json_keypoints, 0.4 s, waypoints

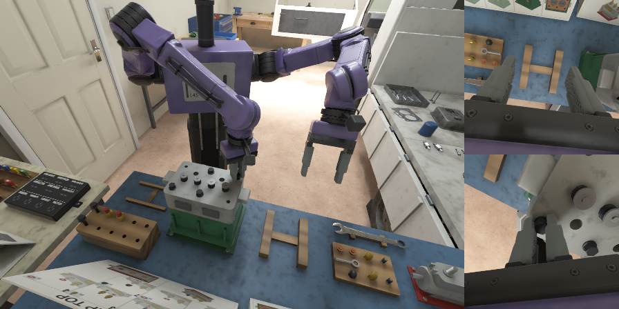R 480 57 233, 0 0 -100, 28 -96 0, 16. L 607 234 339, 42 -19 -89, -41 -91 0, 68. Base. Camera 928 -45 701, -75 14 -65, 15 99 3
{"right": {"points": [479.6, 56.0, 352.7, 474.6, 73.9, 232.8, 484.6, 39.2, 232.6]}, "left": {"points": [557.3, 256.0, 446.3, 589.1, 193.8, 339.3, 625.4, 273.8, 339.6]}, "base": [0.0, 0.0, 0.000]}

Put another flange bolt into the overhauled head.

{"right": {"points": [480.2, 55.9, 351.4, 485.9, 64.8, 231.5, 473.7, 48.5, 231.4]}, "left": {"points": [557.8, 256.1, 445.9, 589.6, 193.8, 338.9, 625.9, 273.9, 339.2]}}
